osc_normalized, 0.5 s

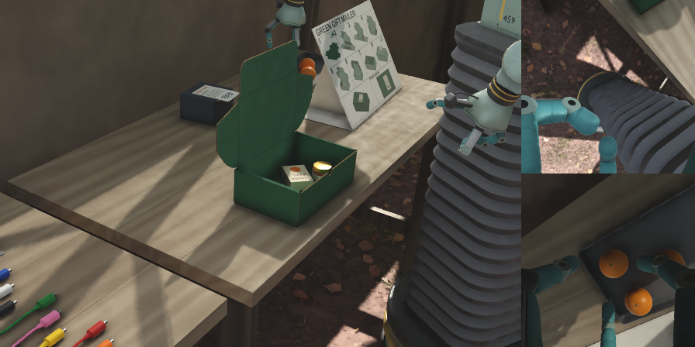R 314 -749 885, 8 -16 -98, -86 48 -15, 76, tips 0 -46 146, 40 23 147, -39 23 146. L 385 159 952, 7 -40 -91, 16 -90 41, 84, tips 0 112 126, 16 -9 108, -16 -10 108. Base. Camera 1333 1067 1539, -41 -78 -48, -89 44 5

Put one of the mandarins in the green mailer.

[-0.032, 0.011, -0.207, 0.000, 0.000, 0.000, 0.04, 0.000, 0.027, -0.004, -0.034, -0.020, -0.003, 0.025, -0.017, -0.004, 0.000, 0.000, 0.000, 0.000, 0.000, 0.000, -0.18, 0.000, 0.000, 0.000, 0.000, 0.000, 0.000, 0.000, 0.000, 0.000, 0.000, 0.000, 0.000]
